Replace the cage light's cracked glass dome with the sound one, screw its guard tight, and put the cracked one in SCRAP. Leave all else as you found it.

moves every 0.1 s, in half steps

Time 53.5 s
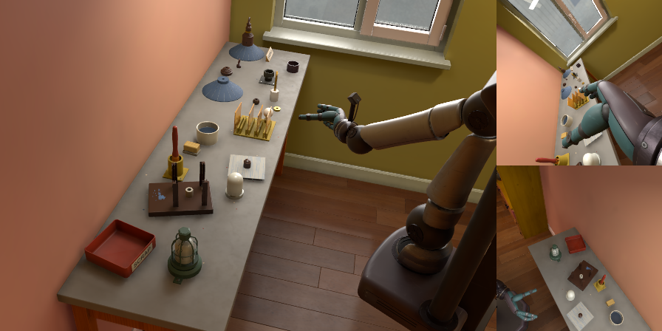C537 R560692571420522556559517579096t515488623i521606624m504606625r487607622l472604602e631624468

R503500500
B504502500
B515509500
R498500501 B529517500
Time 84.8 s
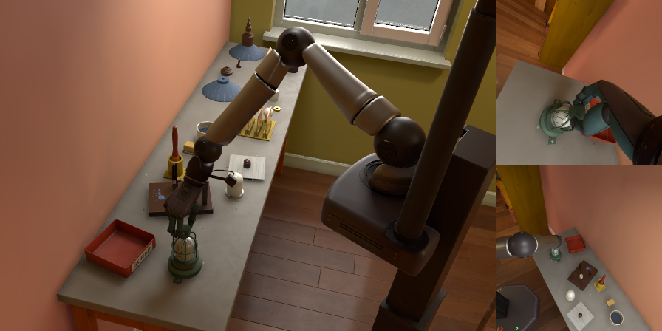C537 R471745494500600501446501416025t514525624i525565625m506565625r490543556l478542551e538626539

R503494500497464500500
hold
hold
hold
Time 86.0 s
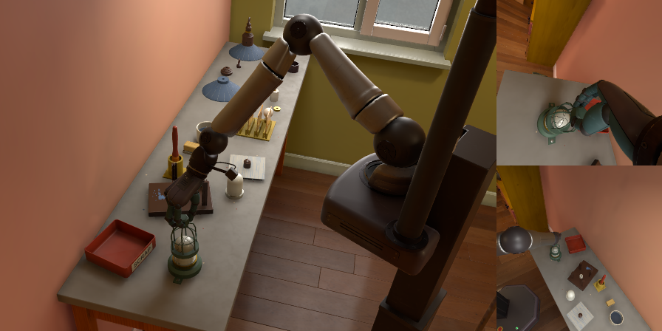C537 R471734493500600500425500434020t517528624i523560624m505567626r490543556l478542551e541617538

R502402513500616500500
R498426536500624500500
R493458562500626500500e486424399
R487486585502628499500e469458406
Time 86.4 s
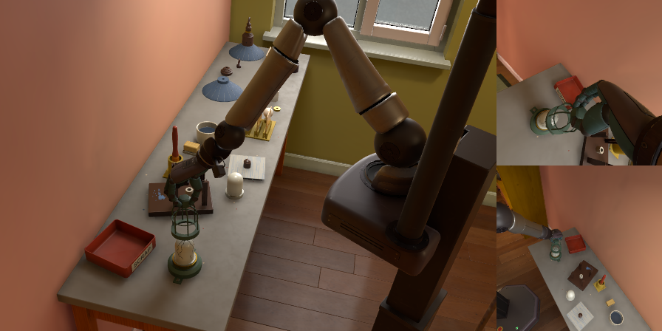C537 R470723500500600499400500504020t516528624i523559624m505567626r490543556l478542551e543598523

R487502598502628499500
R487514598502628499500
R487524591503628500500t497520493i499498499m500483492
R489542577502628499500
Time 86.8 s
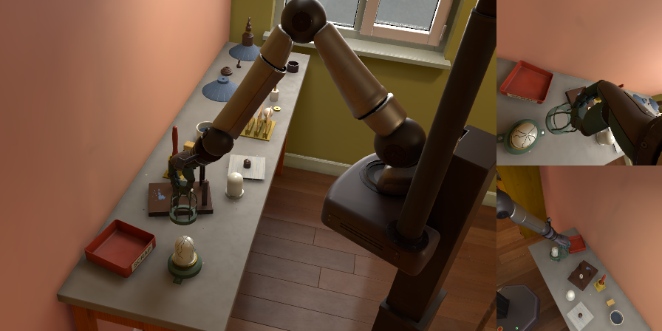C537 R467725517499600499432500574020t515528624i523559624m505567626r490543556l478542551e535598510

R493560562502626499500
R498582541500624497500
R498600521502618499500
R500600507502604499500
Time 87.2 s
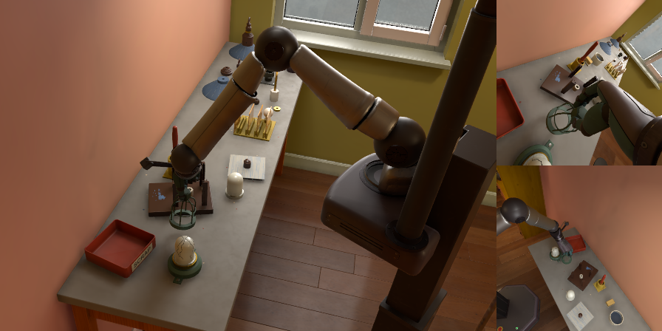C537 R466740525500600500501500600020t514528623i523559624m505567626r490543556l478542551e522614508

R503590500502586499500
R504566499500560500500
R504548499500536500500
R503532500500516500500
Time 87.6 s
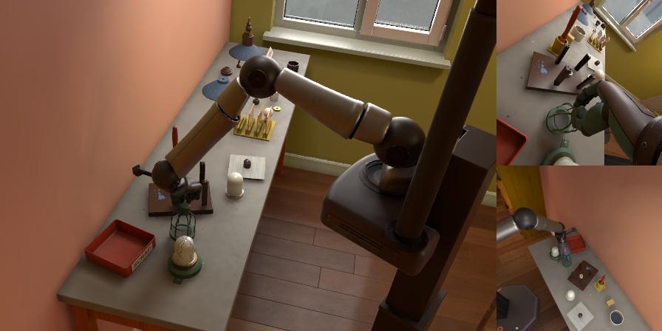C537 R466752524500600500536500593020t514528623i523559624m505567626r490543556l478542551e515632508

R502526499500506500500t499517495i500499500m500484493
R503516500t499507498m500493497
R503510500t500499500i500501500m500501500
Rt500498500i500503500m500503501
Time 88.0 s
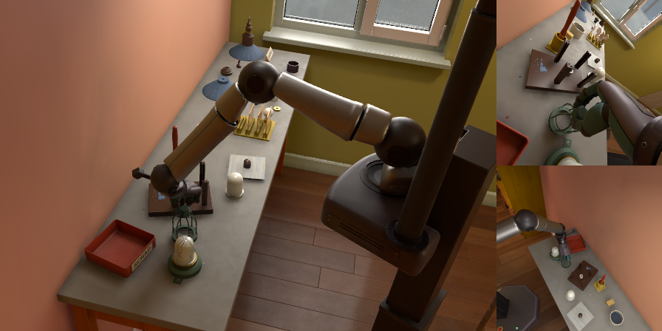C537 R466754524500600501537499593023t514526624i523560624m505568625r490543556l478542551e514635507

Rt500496500i500506500m500505501
Rt501493500i500511501m500508500r500499502l501498502
Rt501493500i501510501m501506499r500498506l501498503
Rt501496500i501508501m501503499r500499505l501498506
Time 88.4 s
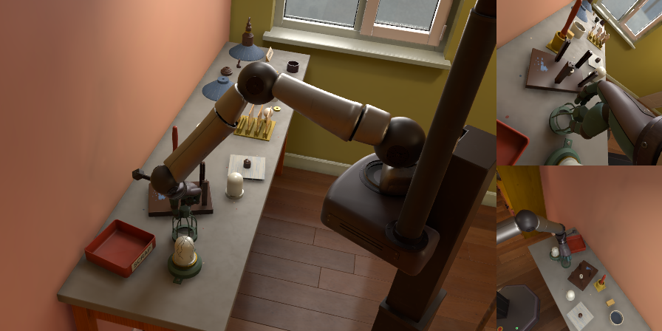C537 R466755524500600500537500593039t515519624i523571625m506575626r490541560l479540553e514636507

Rt500499501r500499503
Ri500503501m500499500r500500502l500499503
Rm500499500r500500502l500500502
Rr500500502
Rr500500502l501500502
Rr500500502
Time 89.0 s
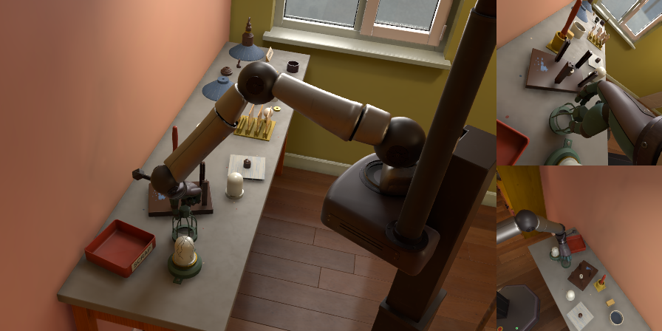C537 R466755524500600500537500593040t515519625i523574626m506574625r490541564l478539558e514636507

Rt500497500i500503500m500503500
R504486499502500506500t500485500i500515500m500515500
R506470498505500514500t500484500i500516500m500517500r500499501
R508448494508500524500m500513500
R513434488512500533500
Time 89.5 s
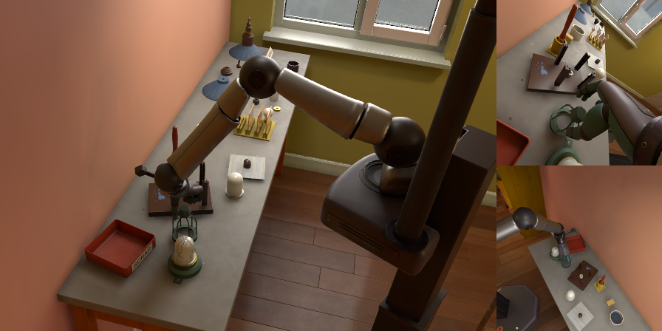C537 R466751524493600503537500593070t514504625i523590626m506590625r490540566l479539559e516630507

R521444468516502540500
R531466443518502542500
R538490423517502544500
R543504412517502544500
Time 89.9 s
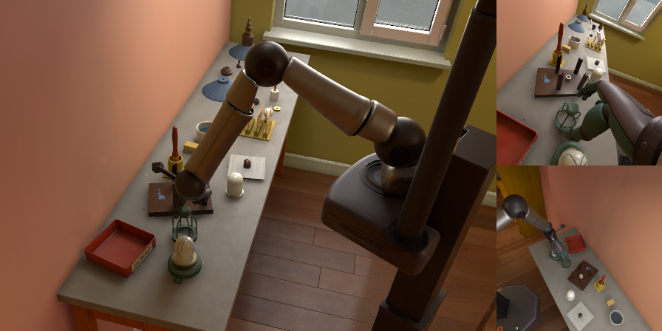C537 R469744516469594513537500593073t514503625i523591626m506591625r490540566l479539559e517619496

R544512407518502546500
R544516404518502546500
R542522408518502546500
R537528414517502544500
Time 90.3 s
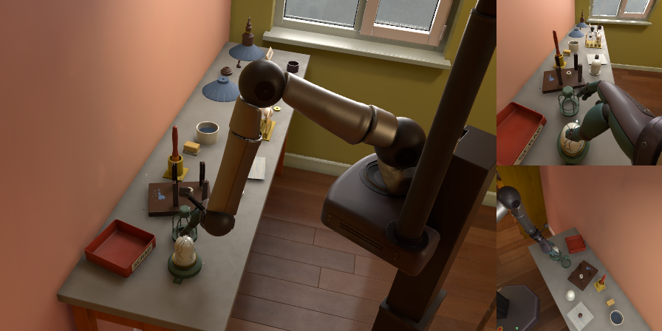C537 R476746500445580523538500593073t514503625i523591626m506591625r490540566l479539559e514622477

R519546437516504540500
R500564463513502535500t501503500i500498500m500497500
R486570488510502527500t501504500i500496500m500495500
R482560503507500517500
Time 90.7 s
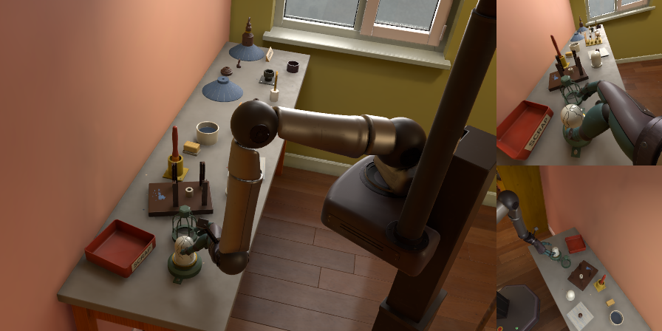C537 R476755492429564530539500592069t515505625i523589626m506589625r490540566l479539559e511639464

R483544507504500509500t500504500i500496500m500495500
R486532508t500504500i500496500m500495500
R489518505t500504500i500496500m500495500
Rt500504500i500496500m500495500
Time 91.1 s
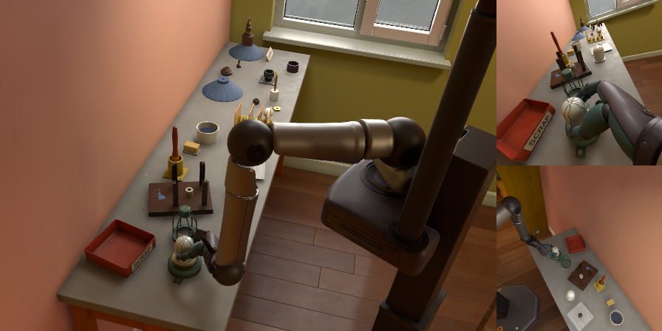C537 R473762493427560531539500592059t515509625i523584626m506583625r490540566l479539559e510647463

Rt500504500i500496500m500495500
Rt500504500i500495500m500495500
Rt500504500i500495500m500495500
Rt500499500i500495500m500500499
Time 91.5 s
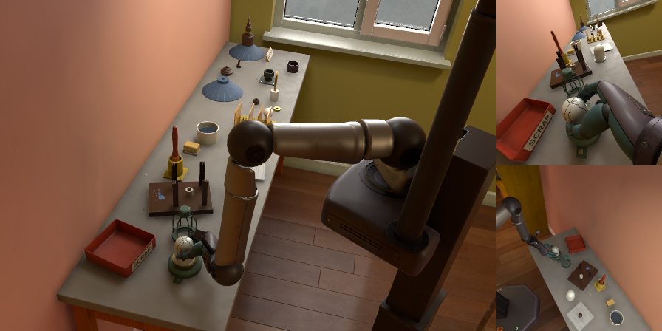C537 R472762493427560531539500592052t515512625i523579626m506578626r490540566l479539559e510648463

Rt500502500i500499500m500498500
Rt500510499i500496499m500495499r500500499l500500499
Rt501519498i500493499m500491499r500500497l500500497
Rt501521496i499491498m500490497l501500497
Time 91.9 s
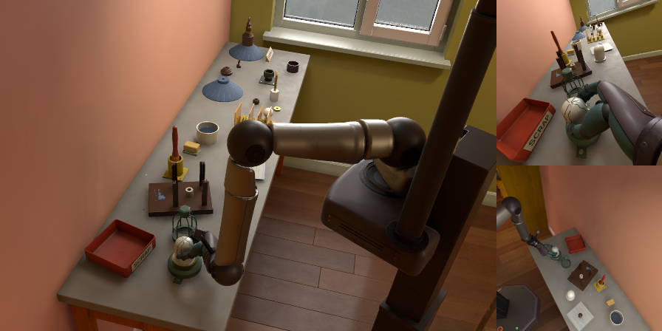C537 R472762493427561531539500592049t515514624i524578625m506578626r490540564l479539558e510648463

R503484500t502522496i499489498m500488497r500500497
R503464500r500500497l501501497
R503440500e508442497
R503422500r500500497
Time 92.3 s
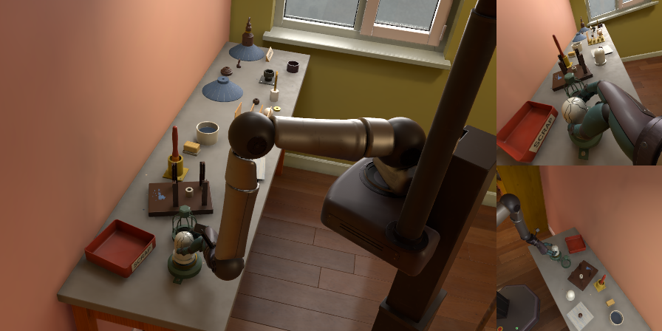C537 R472756493427561531539500592048t515514624i523578625m506577625r490540561l479540555e510643463

R498414501r500501497l500500498
R492412503501498502500
R463438510501494502500
R428472517500488500500r500501498l500501498
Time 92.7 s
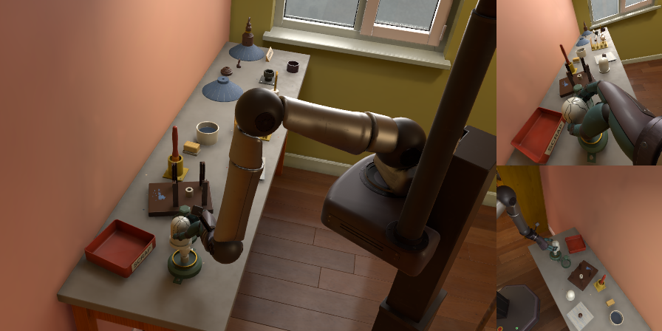C537 R468743494426560529537500593048t515514624i523578625m506577625r490541558l479540553e513629464

R399502524500484500500
R385516526500482500500
R383522525501480502500r500501499l500501499
R382524524501480502500
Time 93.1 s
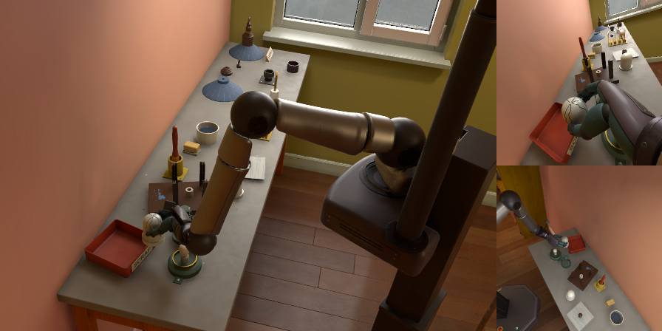C537 R447746498423560521527500596048t515514624i523578625m506577625r490542556l478541551e511634469

R384524524500480500500
R389524523500480500500
R399520521498482501500
R415516519498484501500
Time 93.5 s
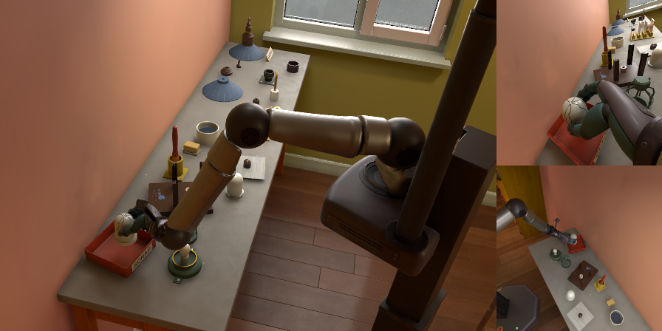C537 R428750502421560513516500599048t515514624i523578625m506577625r490542556l478541551e509644474

R438510513498488501500e496540508
R458508510500492500500e497534502
R478504504e500520503
Re498514504
